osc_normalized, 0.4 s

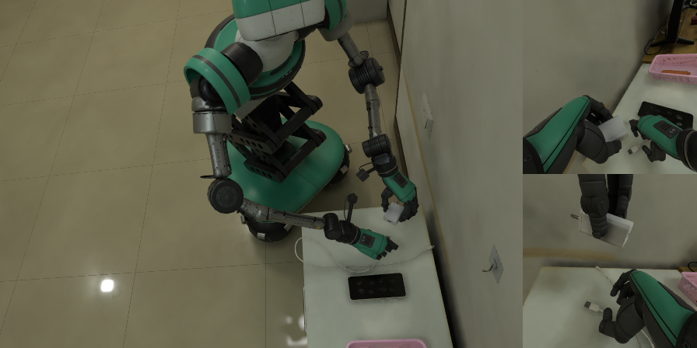R 614 -98 41, 4 38 -92, 97 22 13, 13, tips 17 28 106, 17 67 108, 6 44 74, -10 40 66, -22 39 60. L 616 -53 183, 3 -28 -96, -99 -12 0, 35, tips 15 -21 124, 20 -72 126, 4 -71 126, -12 -71 122, -28 -67 109. Camera 946 -612 1410, -50 27 -82, 69 70 -19

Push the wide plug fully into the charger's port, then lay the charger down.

[-0.002, 0.021, -0.059, 0.000, 0.001, 0.013, 0.74, 0.000, 0.000, 0.000, 0.000, 0.000, 0.000, 0.000, 0.000, 0.000, 0.000, 0.000, 0.000, 0.000, 0.000, 0.000, 0.000, -0.001, 0.000, 0.000, 0.000, 0.000, 0.58, -0.008, -0.003, 0.000, 0.000, 0.000, 0.000, 0.006, 0.002, -0.003, 0.000, 0.008, -0.002, 0.000, 0.000, 0.000]
